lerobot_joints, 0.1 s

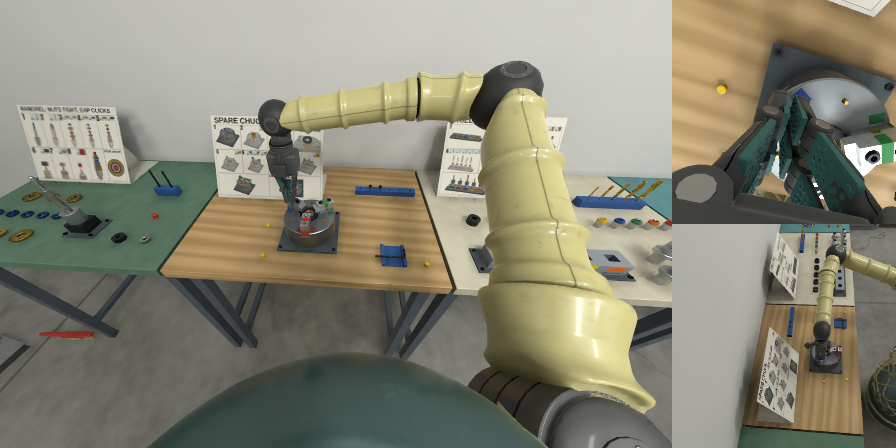R joints 113 30 72 103 -72 -80 87, 719 -28 988, 0 0 -100, -33 -95 0, 4. Torso joints 575. Base. Head -15 45. Camera 129 -22 1426, 68 -18 -71, -26 -97 0
{"j1.pos": 112.8, "j2.pos": 30.2, "j3.pos": 71.6, "j4.pos": 102.5, "j5.pos": -72.1, "j6.pos": -79.7, "j7.pos": 86.6, "grip.pos": 4, "t1.pos": 575.0, "forward.pos": 0.0, "left.pos": 0.0, "turn_left.pos": 0.0, "pan.pos": -15.0, "tilt.pos": 45.0}

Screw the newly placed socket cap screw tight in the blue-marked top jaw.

{"j1.pos": 114.3, "j2.pos": 29.6, "j3.pos": 69.5, "j4.pos": 102.5, "j5.pos": -71.0, "j6.pos": -78.4, "j7.pos": 108.6, "grip.pos": 0, "t1.pos": 575.9, "forward.pos": 0.1, "left.pos": 0.0, "turn_left.pos": 0.0, "pan.pos": -14.9, "tilt.pos": 44.9}
